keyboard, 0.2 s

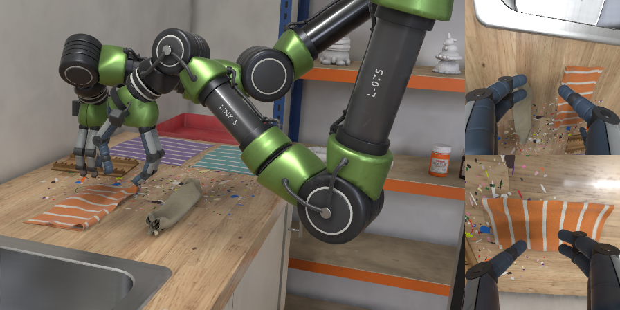R -271 333 1073, -4 100 2, -12 1 -99, 44, tips 0 -31 145, 12 30 146, -12 30 146. L -176 290 909, -13 99 5, -95 -14 26, 44, tips 0 31 146, 12 -30 147, -12 -30 146. Base. Camera 1330, 1 27 96, 100 -5 0

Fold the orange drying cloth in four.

R> a5 f4 s3 k1 e4 L> d2 r1 s1 l1
